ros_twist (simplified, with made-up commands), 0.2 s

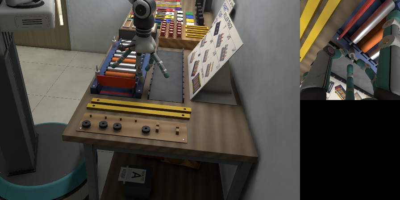R 490 -289 898, 1 1 -100, 53 85 1, 36, tips 0 -26 147, 109 -35 133, 16 21 147, -15 21 147, -112 -36 130. Base. Camera 221 -1242 1425, 26 78 -56, 96 -27 6

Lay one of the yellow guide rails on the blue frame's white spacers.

twist: {linear: {x: -0.056, y: -0.164, z: 0.052}, angular: {x: 0.10, y: -0.08, z: 0.20}}
gripper: {position: 0.036}
thumb: {thumb_x: 0.000, thumb_y: 0.000, thumb_z: 0.000}
index: {index_x: 0.001, index_y: 0.000, index_z: 0.002}
middle: {middle_x: 0.000, middle_y: 0.000, middle_z: 0.000}
ring: {ring_x: 0.000, ring_y: 0.000, ring_z: 0.000}
little: {little_x: 0.000, little_y: 0.000, little_z: 0.000}
cmd_vel: {linear: {x: 0.000, y: 0.000}, angular: {z: 0.00}}
